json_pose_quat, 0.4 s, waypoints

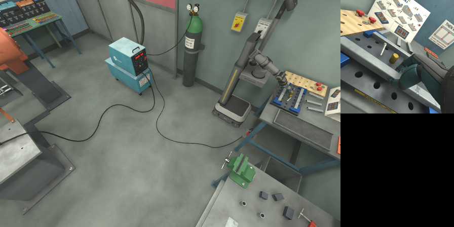R 358 -143 232, 7 26 -96, 100 -5 6, 19, tips 12 23 104, 14 54 105, 4 55 105. Base. Camera 91 -1647 1325, -36 43 -83, 78 62 -2
{"arm": {"position": [0.358, -0.143, 0.232], "rotation": [0.071, -0.714, -0.686, -0.117], "gripper": 0.019, "thumb": [0.012, 0.023, 0.104], "index": [0.014, 0.054, 0.105], "middle": [0.004, 0.055, 0.105]}, "base": [0.000, 0.000, 0.000]}

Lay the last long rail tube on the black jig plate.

{"arm": {"position": [0.354, -0.142, 0.222], "rotation": [0.070, -0.692, -0.710, -0.114], "gripper": 0.003, "thumb": [0.012, 0.054, 0.090], "index": [0.016, 0.031, 0.096], "middle": [0.004, 0.047, 0.101]}}
